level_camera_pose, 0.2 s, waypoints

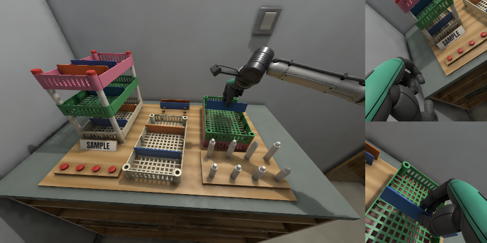R 195 276 450, 1 100 5, 13 -5 99, 0, tips 16 40 124, 24 53 125, 6 53 125, -10 43 56, -22 41 51. L -460 184 32, 0 100 0, -5 0 -100, 19, tips 17 -23 107, 17 -71 107, 7 -44 74, -10 -40 66, -21 -39 60. Base. Camera 1296, 1 64 76, 100 -1 0
R549569362501600505513495599000t500500500i500500500m500500500r500500500l500500500 L385546258500600500495500400019t500500500i500500500m500500500r500500500l500500500 B500500500

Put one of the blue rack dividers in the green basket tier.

R549571362500600508508492599000t502518493i498492496m499491495r500499500l501500501 Lm500500501 B500501500
